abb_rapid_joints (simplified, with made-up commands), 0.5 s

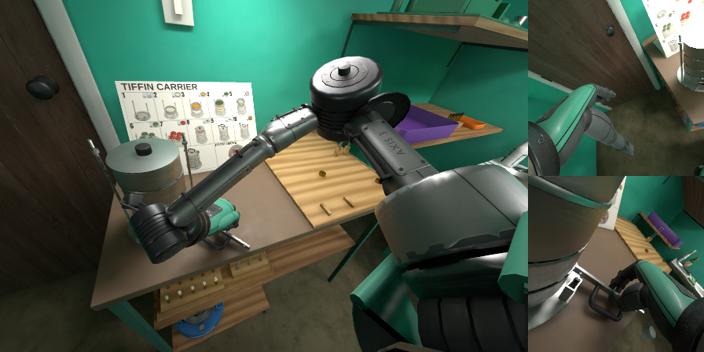R joints 119 26 -123 122 70 -105 157, 437 -160 31, 10 -17 -98, 45 -87 20, 0, tips 15 39 124, 24 54 125, 6 54 125, -10 41 59, -21 40 54. L joints 81 62 -31 125 73 -107 47, 459 244 282, 0 0 -100, -100 0 0, 96, tips 15 12 123, 21 -106 124, 4 -106 125, -13 -107 122, -28 -104 102. Torso joints 184. Base. Head -35 29. Camera 163 -52 440, 60 -50 -62, -56 -82 12
T_ROB_R: MoveAbsJ [119.0,26.2,-123.3,122.1,69.9,-104.9,156.9], v10, fine, tool0;
T_ROB_R: g_MoveTo 0.2;
T_ROB_R: Set_thumb [15.1,38.7,124.1];
T_ROB_R: Set_index [23.8,54.0,125.0];
T_ROB_R: Set_middle [6.5,53.8,125.0];
T_ROB_R: Set_ring [-9.9,40.8,59.3];
T_ROB_R: Set_little [-21.1,40.1,53.8];
T_ROB_L: MoveAbsJ [80.9,62.1,-31.0,124.8,72.9,-106.7,47.2], v10, fine, tool0;
T_ROB_L: g_MoveTo 96.0;
T_ROB_L: Set_thumb [15.1,12.0,123.1];
T_ROB_L: Set_index [21.1,-105.7,124.2];
T_ROB_L: Set_middle [4.0,-106.2,125.3];
T_ROB_L: Set_ring [-12.5,-106.9,121.5];
T_ROB_L: Set_little [-28.1,-104.4,102.2];
Set_torso [184.0];
Set_base [0.0,0.0,0.0];
Set_head [-35.1,29.4];

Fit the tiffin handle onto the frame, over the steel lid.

T_ROB_R: MoveAbsJ [121.9,28.1,-122.1,124.8,72.3,-106.1,156.2], v60, fine, tool0;
T_ROB_R: g_MoveTo 0.0;
T_ROB_R: Set_thumb [17.0,54.7,118.1];
T_ROB_R: Set_index [22.1,46.9,122.1];
T_ROB_R: Set_middle [5.7,46.4,121.5];
T_ROB_R: Set_ring [-9.9,42.3,56.5];
T_ROB_R: Set_little [-21.4,41.1,51.5];
T_ROB_L: MoveAbsJ [80.4,62.2,-31.2,124.9,72.7,-106.3,47.2], v10, fine, tool0;
Set_torso [185.7];
Set_base [0.0,-0.1,0.0];
Set_head [-35.0,29.4];
